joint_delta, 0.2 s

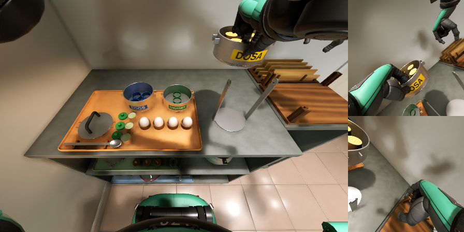R joints 105 73 -66 80 91 -82 -7, 557 -447 1099, 0 0 -100, 97 26 0, 29, tips 15 16 124, 15 77 125, 6 43 74, -10 40 66, -22 39 59. L joints 126 1 -87 104 51 -90 94, 455 -177 1121, 47 -9 -88, -86 17 -48, 0, tips 15 -42 123, 23 -54 125, 7 -54 125, -10 -43 56, -22 -42 51. Torso joints 203. Base. Head 0 42. Camera 158 0 1243, 62 0 -79, 0 -100 0

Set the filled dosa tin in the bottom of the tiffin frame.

R497501499501501502500500t500500500i500500500m500500500r500500500l501500499 L519403491416504501521500t510454465i493528483m497528479r500500500l500500500 T501 B500500500
